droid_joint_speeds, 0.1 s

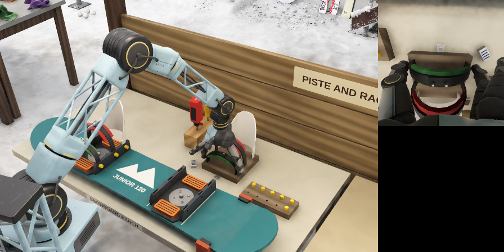R joints 25 45 -6 95 7 41 -108, 680 -355 58, 0 0 -100, 29 96 0, 152, tips 0 -90 176, 30 125 157, 0 88 179, -30 125 157. Torso joints 544. Base. Camera -652 -810 1239, 75 33 -58, 36 -93 -6

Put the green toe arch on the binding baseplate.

[0.00, 0.00, 0.00, 0.00, 0.00, 0.00, 0.00, 0.03, 0.000, 0.011, -0.008, 0.000, 0.000, 0.000, 0.000, -0.016, -0.008, 0.000, 0.000, 0.000, 0.000, 0.000, 0.000, 0.00]
